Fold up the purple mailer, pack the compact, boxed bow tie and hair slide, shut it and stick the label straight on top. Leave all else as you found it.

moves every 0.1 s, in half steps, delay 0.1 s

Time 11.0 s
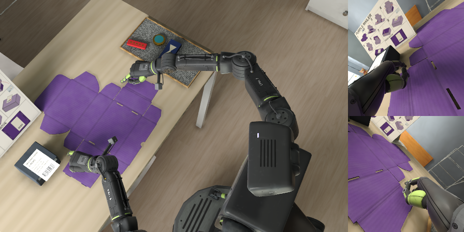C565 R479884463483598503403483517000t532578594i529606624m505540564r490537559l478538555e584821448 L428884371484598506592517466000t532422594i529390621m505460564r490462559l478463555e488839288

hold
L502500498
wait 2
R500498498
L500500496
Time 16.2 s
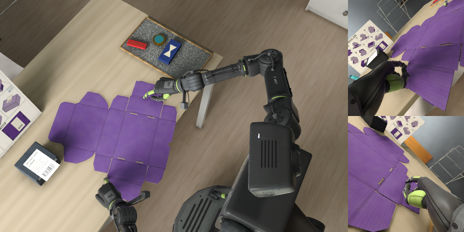C565 R503883444483599503404483520000t532578594i529610621m505540564r490537559l478538555e608821451 L460884341490599514561517422000t532422594i529391622m505460564r490462559l478463555e495832240

R432498528 Li500499500
R445504525
R463514516
R482516507
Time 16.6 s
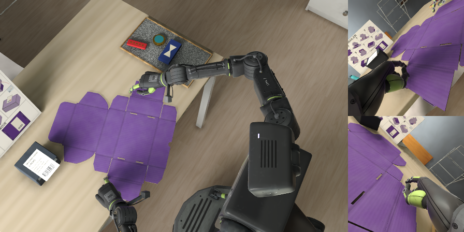C565 R488884450484599503404483520000t532578594i529610621m505540564r490537559l478538555e594824450 L460884341490599514561517422000t532422594i529390621m505460564r490462559l478463555e495832240

hold
R502500500
hold
hold
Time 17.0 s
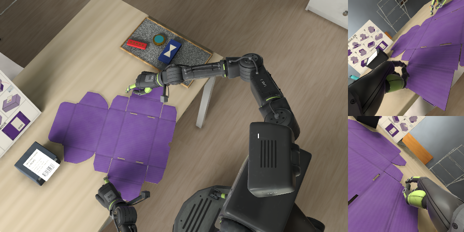C565 R486886451483599504404483520000t532578594i529610621m505540564r490537559l478538555e592825449 L460884341490599514561517422000t532422594i529390621m505460564r490462559l478463555e495832240

Li499501500
hold
R502498500
Li500501500
hold
R500498500 Li500502501
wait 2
